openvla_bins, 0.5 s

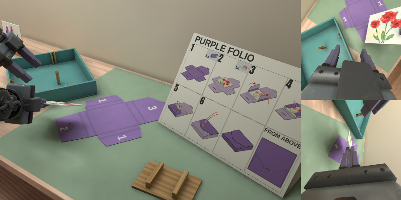R -304 8 864, 15 -1 99, 9 -100 -2, 2. L -373 -92 989, 58 63 51, -13 70 -71, 64. Base. Camera 1393, 0 -84 -54

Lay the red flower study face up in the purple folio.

128 128 128 128 128 128 10 128 128 128 128 128 128 174 179 41 188
